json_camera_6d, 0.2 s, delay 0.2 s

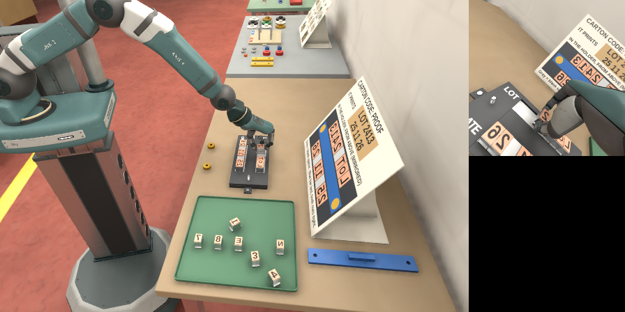R 91 -32 999, 5 73 69, 100 -2 -5, 11, tips 15 27 124, 15 63 126, 6 44 71. Base. Camera 671, -5 -77 -63
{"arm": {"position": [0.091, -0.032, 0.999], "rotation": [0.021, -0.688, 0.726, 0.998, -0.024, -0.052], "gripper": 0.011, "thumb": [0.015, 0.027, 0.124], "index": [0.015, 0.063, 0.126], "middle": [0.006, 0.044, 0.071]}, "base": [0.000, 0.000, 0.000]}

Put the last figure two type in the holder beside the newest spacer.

{"arm": {"position": [0.091, -0.025, 1.003], "rotation": [0.023, -0.689, 0.725, 0.998, -0.025, -0.055], "gripper": 0.000, "thumb": [0.015, 0.029, 0.124], "index": [0.016, 0.060, 0.126], "middle": [0.006, 0.044, 0.071]}, "base": [0.000, 0.000, 0.000]}
